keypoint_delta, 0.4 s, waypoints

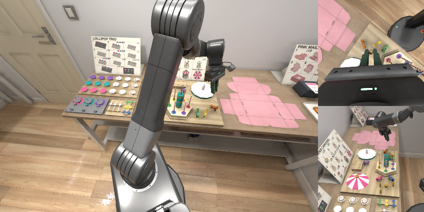R 314 483 517, 21 94 -27, -80 0 -60, 13. Camera 685, 0 77 64, 100 0 0

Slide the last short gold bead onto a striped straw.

R401487436512500540542501528
